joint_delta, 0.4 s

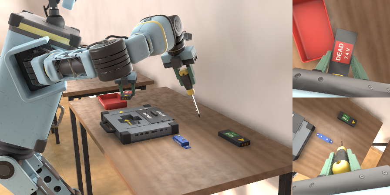R joints 129 56 -90 106 -89 81 -4, 543 -272 282, 34 12 -93, 78 -60 20, 33. L joints 74 66 -60 125 -122 102 123, 413 373 82, 10 28 -95, 94 -33 0, 52. Torso joints 433. Base. Camera 173 -1448 584, 18 94 -28, 98 -20 -5

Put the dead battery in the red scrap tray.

R500500500500500500500467 L426665524524557423639490 B500500500
